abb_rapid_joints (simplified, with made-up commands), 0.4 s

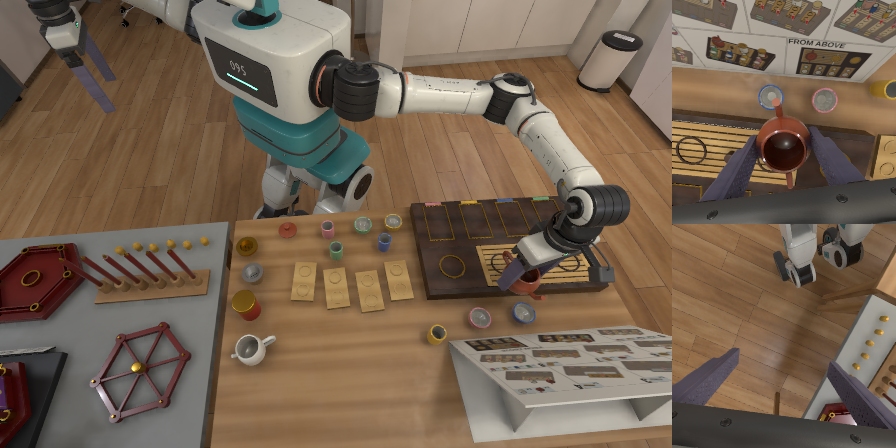R joints 130 73 -97 120 -63 110 -98, 324 -326 300, 0 0 -100, 51 86 0, 128. L joints 98 134 -90 91 -95 96 14, 60 696 116, 1 -1 -100, 83 -55 1, 71. Torso joints 310. Base. Camera 525 590 783, -41 -37 -83, -63 78 -3
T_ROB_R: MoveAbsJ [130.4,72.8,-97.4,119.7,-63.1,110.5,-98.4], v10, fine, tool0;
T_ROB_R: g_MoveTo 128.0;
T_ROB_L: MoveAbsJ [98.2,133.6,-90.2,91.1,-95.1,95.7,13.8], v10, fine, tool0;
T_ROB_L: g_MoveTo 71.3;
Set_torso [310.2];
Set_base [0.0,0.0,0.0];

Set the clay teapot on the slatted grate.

T_ROB_R: MoveAbsJ [130.5,72.7,-97.3,119.6,-63.1,110.6,-98.4], v10, fine, tool0;
T_ROB_L: MoveAbsJ [96.1,136.1,-89.3,75.0,-95.3,93.7,-13.7], v300, fine, tool0;
T_ROB_L: g_MoveTo 61.4;
